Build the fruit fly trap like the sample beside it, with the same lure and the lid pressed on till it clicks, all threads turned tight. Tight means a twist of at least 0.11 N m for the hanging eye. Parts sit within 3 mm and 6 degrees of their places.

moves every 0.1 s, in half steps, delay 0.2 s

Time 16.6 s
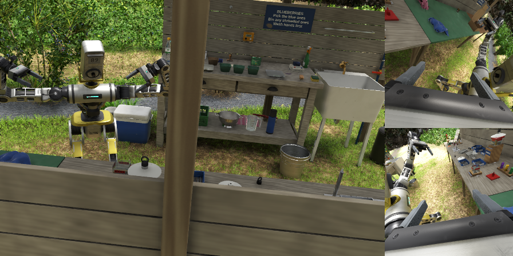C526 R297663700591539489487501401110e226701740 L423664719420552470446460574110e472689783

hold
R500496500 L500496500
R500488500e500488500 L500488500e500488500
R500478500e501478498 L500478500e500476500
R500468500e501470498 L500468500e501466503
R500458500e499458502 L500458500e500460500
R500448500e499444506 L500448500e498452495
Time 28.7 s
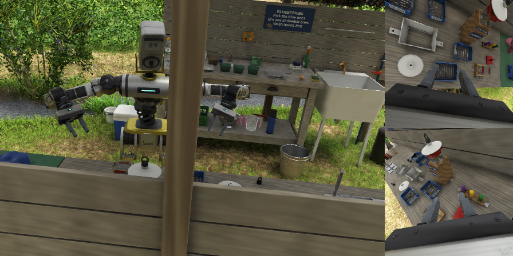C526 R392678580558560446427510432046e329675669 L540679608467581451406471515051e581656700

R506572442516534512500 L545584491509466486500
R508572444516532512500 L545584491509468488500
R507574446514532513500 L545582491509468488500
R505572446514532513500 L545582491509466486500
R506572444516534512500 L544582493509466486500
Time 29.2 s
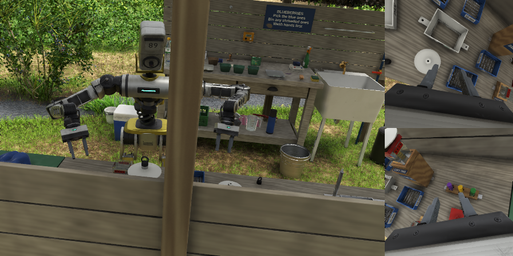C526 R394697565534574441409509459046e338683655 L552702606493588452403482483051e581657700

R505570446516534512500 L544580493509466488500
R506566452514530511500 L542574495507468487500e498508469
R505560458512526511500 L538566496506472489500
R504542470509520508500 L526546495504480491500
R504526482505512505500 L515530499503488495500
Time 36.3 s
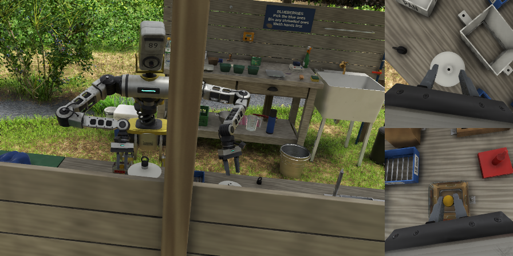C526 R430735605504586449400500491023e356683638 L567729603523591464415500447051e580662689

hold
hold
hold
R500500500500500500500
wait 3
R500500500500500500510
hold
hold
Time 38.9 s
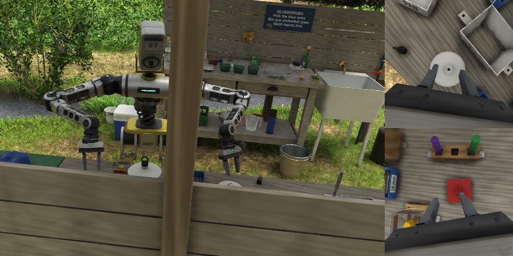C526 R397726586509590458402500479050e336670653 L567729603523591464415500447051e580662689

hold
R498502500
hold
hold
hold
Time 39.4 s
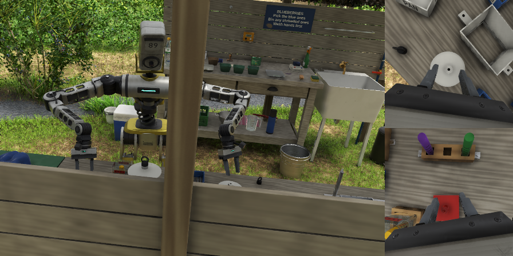C526 R392731582510591459403500477050e335670654 L567729603523591464415500447051e580662689

R503490513500496500500
R509482526500490500500
R513488544500486500500
R515502554500484500500
R513512546500486500500
R508514528500490500500
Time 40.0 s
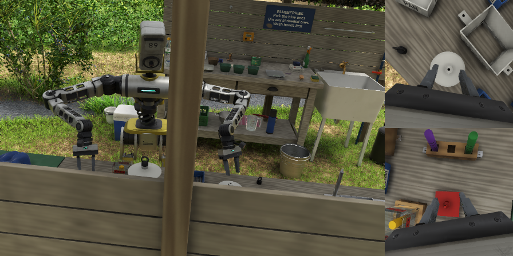C526 R393729588512590459404500471050e333669657 L567729603523591464415500447051e580662689

R503510513
hold
hold
hold
hold
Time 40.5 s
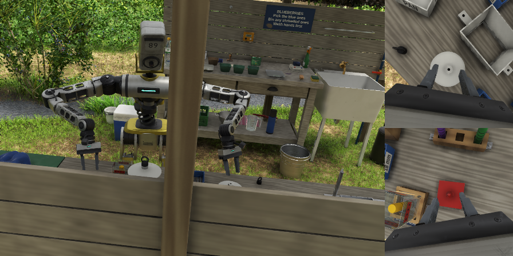C526 R395731595515590460407500464050e331669661 L567729603523591464415500447051e580662689

R503512495
R504524489
R505538485
R505544485
R504546491
R501540496
R500532500
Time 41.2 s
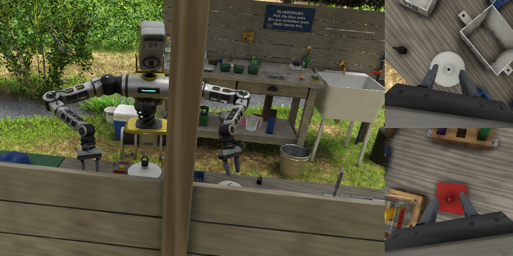C526 R396738592515591460407500464050e333673658 L567729603523591464415500447051e580662689

R500522500
R500512500
hold
hold
hold
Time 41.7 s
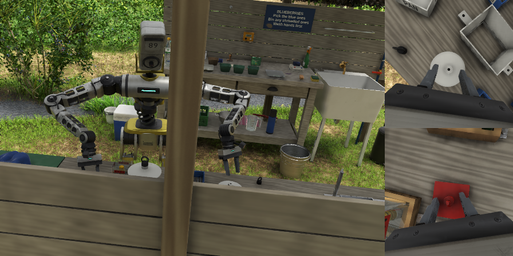C526 R396746591515590460407500464050e335676657 L567729603523591464415500447051e580662689

hold
R500500500500500500460
R500500500500500500460
R500500500500500500460
R500500500500500500486
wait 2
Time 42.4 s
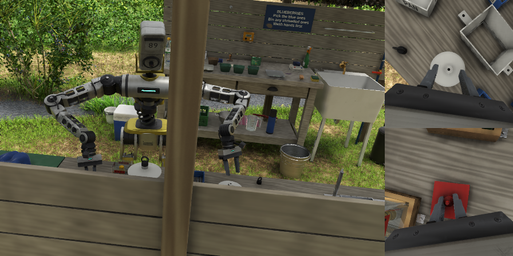C526 R396746591515590460407500464020e335676657 L567729603523591464415500447051e580662689

R500490500
R500474500
R500448500
R500422500
R501404504502502500500e489462504
R508400512502506500500e492462500
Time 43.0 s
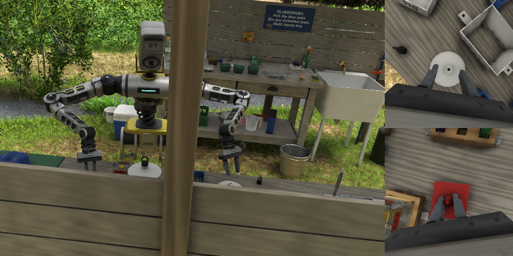C526 R396738591515590460407500464020e334674658 L567729603523591464415500447051e580662689

R511406517500510500500e494468501
R513416517500510500500
R509432514500508500500
R506456509500506500500
R503478507
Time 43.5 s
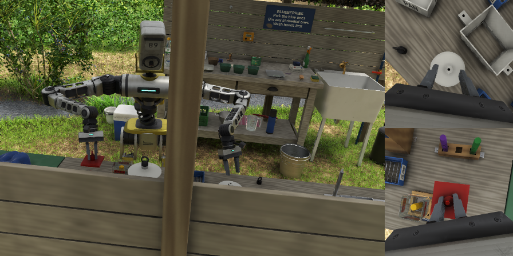C526 R398713595512590459404500470020e332665658 L567729603523591464415500447051e580662689

R502492502
R502498500
hold
hold
hold
R517506506
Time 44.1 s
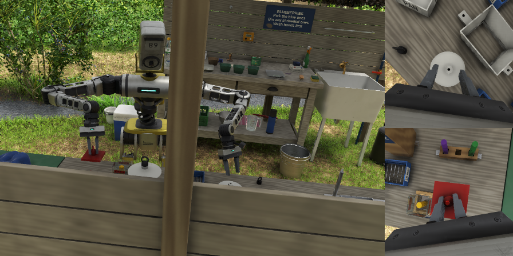C526 R399709596512591459404500472020e332663657 L567729603523591464415500447051e580662689

R538512512
R563518520500502500500
R583522524
R592524528
R588524527e564520438
R575522524e558516449
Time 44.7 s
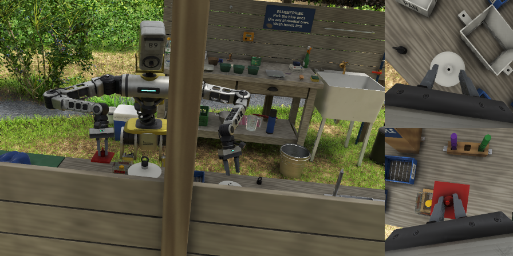C526 R412712600511591459404500473020e338667649 L567729603523591464415500447051e580662689

R560522517e547516463
R535530509
R513536505
R502530500
R500522500
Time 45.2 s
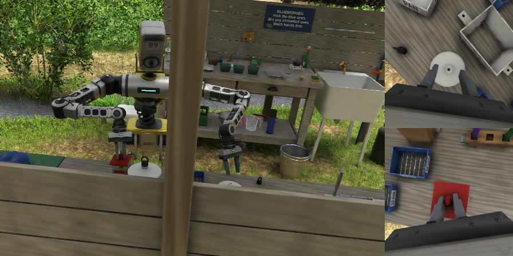C526 R430719605511591459404500473020e352672637 L567729603523590464415500447051e580662689

R500512500
hold
hold
hold
hold
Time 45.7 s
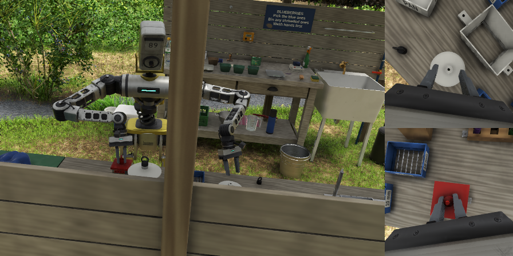C526 R430725605511590459404500473020e352675638 L567729603523591464415500447051e580662689

hold
R500508500
R500514500
R500520500500502500500
R500524500
R500526500
R500526500
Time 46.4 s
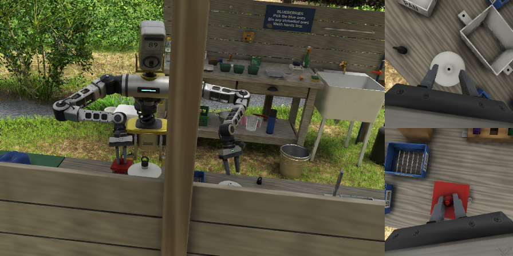C526 R430725605511590458404500474020e352675638 L567729604523590464415500447051e580662689

hold
hold
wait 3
L499514494
L500528490
L501542488
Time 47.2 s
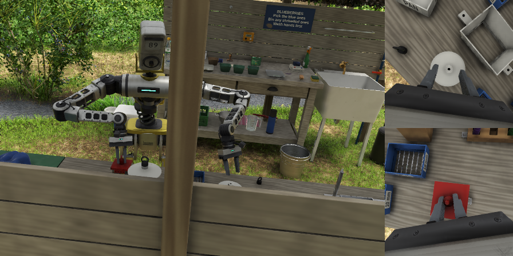C526 R430725605512590457403500474020e352676638 L567729604523590464415500447051e580662689

L501548486
L500548490
L499544494
L500534498
L498524498
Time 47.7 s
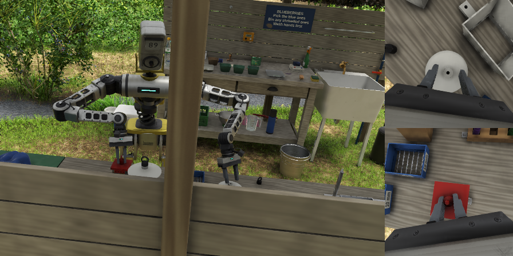C526 R430725605512590457403500474020e352676638 L567740601523591464415500447051e579665684

L500512498
L500506498
hold
hold
hold
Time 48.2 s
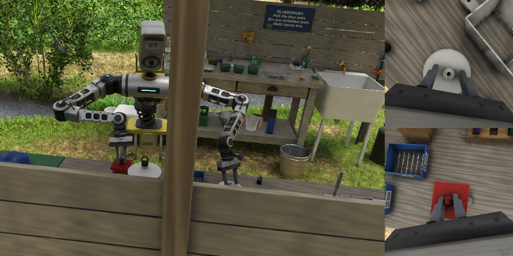C526 R430725605512590457403500474020e352676638 L567744601523590464415500447051e578667683

hold
R498526500
L499502496
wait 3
R498514500 L500502498502500500461
R498504500504500501519
R498502500
hold
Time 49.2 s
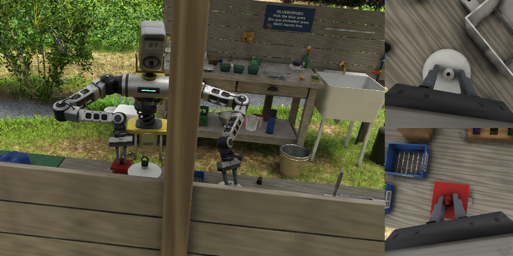C526 R430725605512590457403500474020e352676638 L567745601522591465415500447031e578667683

hold
R502496500 L500496498
R502480500 L500482500
R498460500 L498462500
R486434499 L494434501
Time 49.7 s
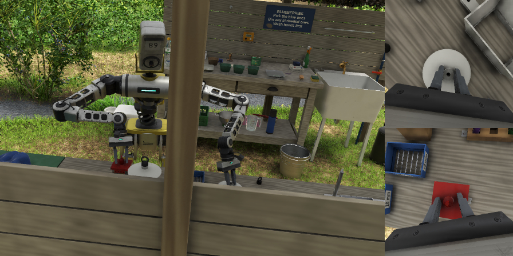C526 R430724605511590459403500474039e352675638 L567744601522591465415500447025e578667683

R469418493502504500500 L484416501
R437438487502516500500e458458526 L461424502500512500500
R408470480502526500500 L436444503500524500500
R390488477502528500500 L413460504500530500500
R389494476500528500500 L399466503500532500500
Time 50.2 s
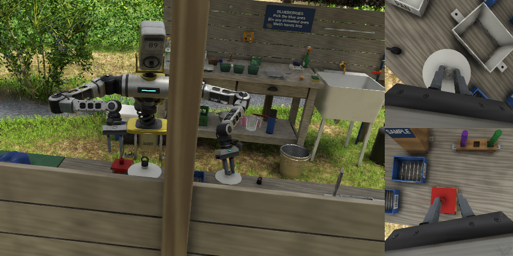C526 R420708603508591458402500481039e347667640 L561726601520591463412500452025e579663686

R389496476500528500500 L395470504500532500500e492496470
R389494476502528502500 L397470505500532500500e490490463
R389492476502528502500 L397470505500532500500
R390494477500526500500 L395470504500532500500
R396496478500524500500 L395470504500534500500
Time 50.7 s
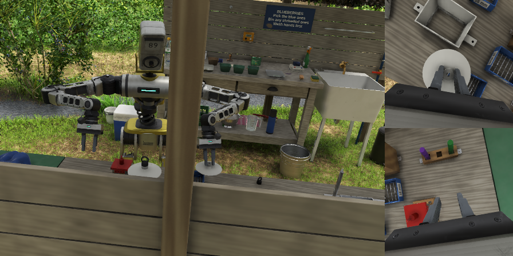C526 R390706597497591459400500508039e332663657 L534717602509591458402500479025e577662680

R408494480502522500500 L394470506500534500500
R434496486502518500500 L396470506502532502500
R459498491500512500500 L396470506502532502500
R482500496 L397468505500532500500e458484436
Re500496500 L396470506500532500500
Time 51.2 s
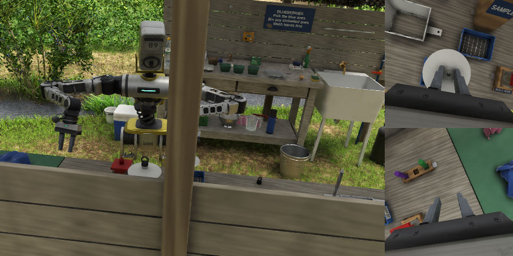C526 R367705592489592461404500527039e327661668 L506709604496591458401500510025e571661665

L394470506500534500500
L396468506500532502500
L405472506500530502500
L417474505500526500500
L440482504500518500500
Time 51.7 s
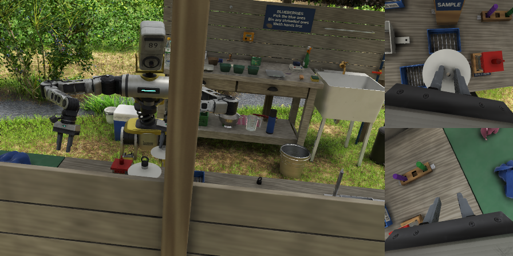C526 R365705592489591461404500528039e326660669 L478700605483591461408500539025e557657648

L464490505500512500500
L485496501
L496498501
hold
L500500500
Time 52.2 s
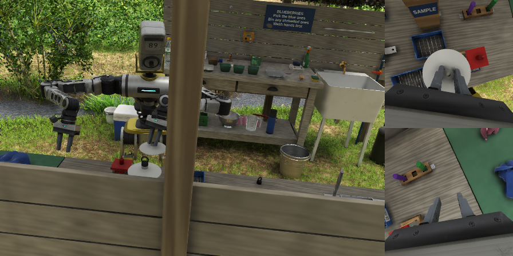C526 R365705592489591461404500528039e326660669 L466697606479591464414500551025e548655641

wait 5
L502500502
hold
hold
hold
L484502499
L465508499
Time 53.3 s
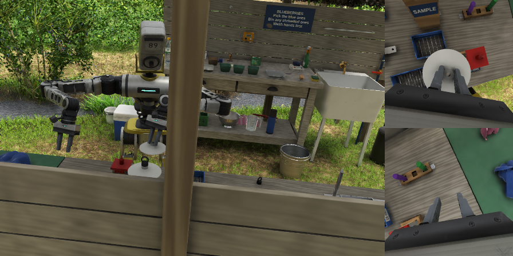C526 R365705592489591461404500528039e326660669 L466697607479591464414500551025e548655641

R498500500 L441516498
L423520496
L413522496
L411522497
L413522496
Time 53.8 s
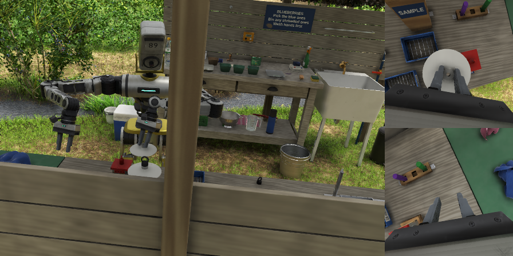C526 R365705592489591461404500528039e326660669 L452700606479591464414500551025e537656635

L417520497
L431520498
L449522499
L472528498
L490532500
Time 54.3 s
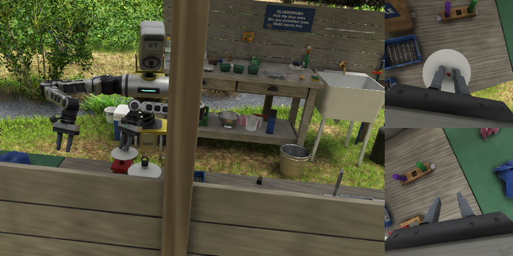C526 R365705592489591461404500528039e326660669 L431706605479591464414500551025e516659629

L500530500
L502526500
L500524500
L500524500e502504500
L500522500
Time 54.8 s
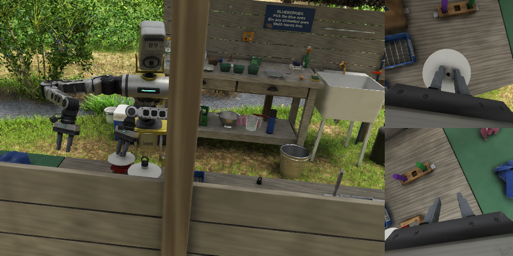C526 R365705592489591461404500528039e326660669 L429714605479591464414500551025e512663629

L500518498
L500512500
hold
hold
hold
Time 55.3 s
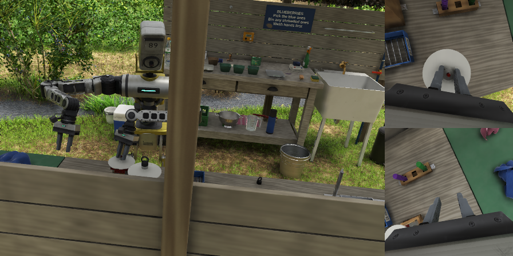C526 R365705592489591461404500528039e326660669 L429718605479591464414500551025e512665629

hold
L500500500
hold
hold
hold
L500500500500500500517
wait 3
L500494500
L500478500
L512462501502502498506
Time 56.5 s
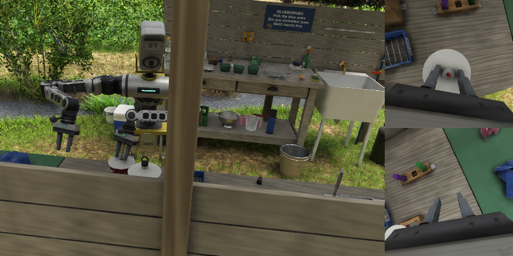C526 R365705592489591461404500528039e326660669 L429718605479591464414500551042e512665629

L540456502505506497500
L571462505505510495500
L593482506508512493500
L605496506510514490500
L609504507510514490500
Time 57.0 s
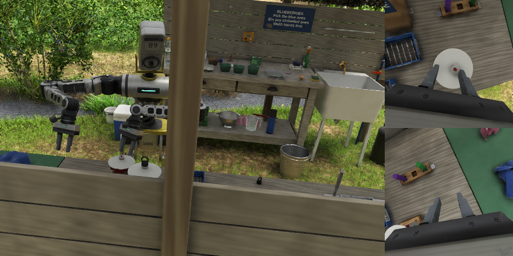C526 R365705592489591461404500528039e326660669 L437710605479592467416501554048e520660630

L609504509510514490500
L609504509510514490500
L609502507508514491500
L609504509508512491500
L608506511510512492500e570492556
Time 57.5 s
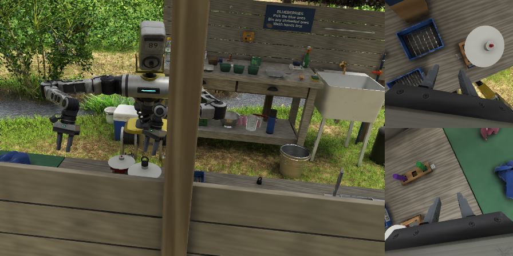C526 R365705592489591461404500528039e326660669 L466710607484596477424502565048e544659638

L609506509508512491500
L609504509506510493500
L608508511505506495500
L606508510503504497500
L606508510503502497500
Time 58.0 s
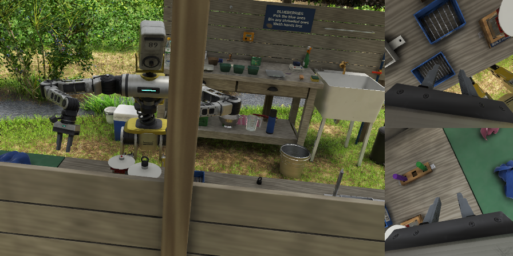C526 R365705592489591461404500528039e326660669 L495711610488598485432503573048e564658655

L606508512503502497500
L608508513
L608510513500502498500
L606510512502502498500
L606510512502502498500
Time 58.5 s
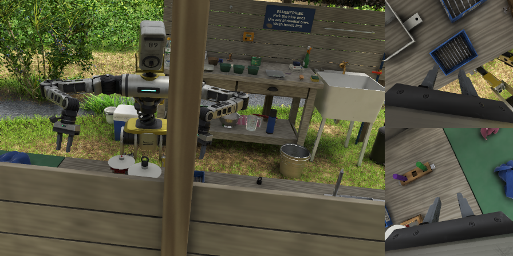C526 R365705592489591461404500528039e326660669 L524713613490599488434502575048e576659675

L608508513502502498500
L608508513500504498500
L606510512501504496500
L606510512
L608510513502502498500
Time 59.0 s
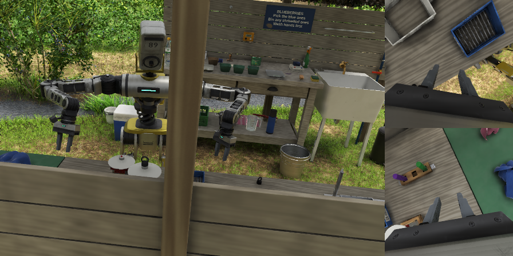C526 R365705592489591461404500528039e326660669 L553715617491599490436502576048e580659691

L608512513502502498500
L606516510503504497500
L601526505503506495500
L597542496506510493500
L588554490508512491500
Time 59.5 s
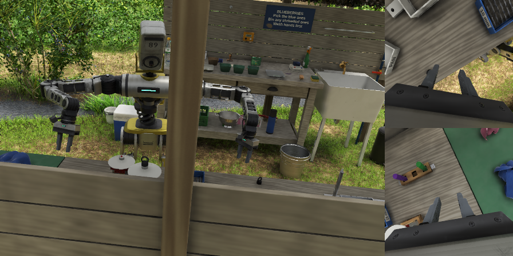C526 R365705592489591461404500528039e326660669 L582719620492599492437502578048e581659696

L576558488508512491500e492510443
L560552486506512491500e487510446
L541534488504508493500
L522524494503504495500
L509510496
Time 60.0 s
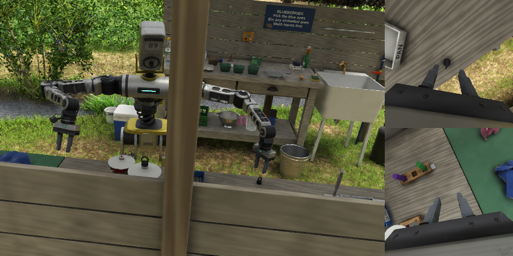C526 R365705592489591461404500528039e326660669 L605731618498600498446500584048e579662684

hold
L500500500
hold
hold
L496512501500498500500
L493526505500494500500
